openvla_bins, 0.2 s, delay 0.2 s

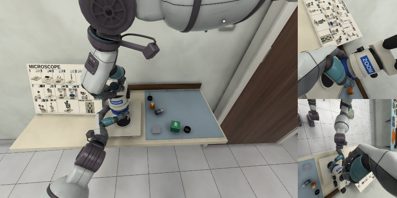R -111 -41 418, 11 13 99, -75 67 0, 22, tips 22 35 153, 34 78 154, 9 79 154. L -150 55 651, 68 -48 55, 72 34 -61, 86, tips 20 -12 156, 34 -114 157, 9 -121 155. Base. Head -3 43. Camera 1351, 0 -73 -68

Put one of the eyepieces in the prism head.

116 127 141 132 125 120 17 128 128 128 128 128 128 128 128 128 128 128 128 128 128 128 151 128 128 128 128 128 128 128 128 128 128 128 128 128 128
